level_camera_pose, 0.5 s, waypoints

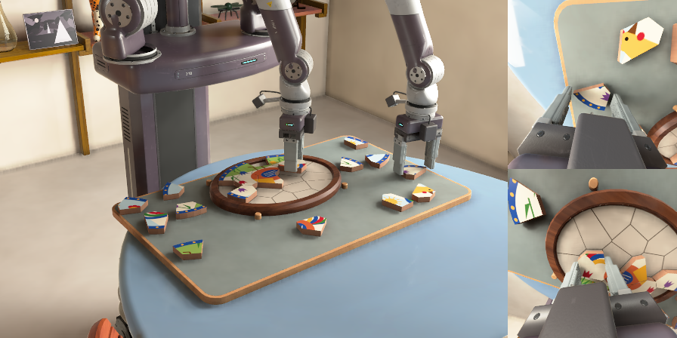R 89 634 1381, 0 100 0, -28 0 -96, 45. L 368 649 1391, 0 100 0, -93 0 -38, 74. Base. Camera 688, 0 43 90, 100 0 0
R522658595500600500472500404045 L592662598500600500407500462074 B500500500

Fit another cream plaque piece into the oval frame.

R522660595500600500472500404036 L592664598500600500407500462074
